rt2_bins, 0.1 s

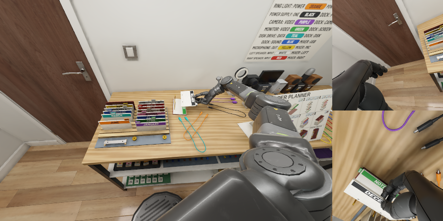R 505 -524 92, 54 83 -14, -8 -12 -99, 0, tips 15 40 124, 24 54 124, 6 55 125, -10 43 56, -22 42 50. L 271 340 477, 0 0 -100, -100 0 0, 96, tips 15 12 123, 21 -106 124, 4 -106 125, -13 -107 122, -28 -104 102. Base. Head -30 44. Camera 75 -42 582, 61 -36 -71, -50 -87 1

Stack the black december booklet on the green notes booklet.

0 132 134 130 128 126 126 255 128 128 128 128 128 128 128 128 128 128 128 128 128 128 128 128 128 128 128 128 128 0 128 128 128 128 128 128 128 128 128 128 128 128 128 128 128 128 128 128 128 128
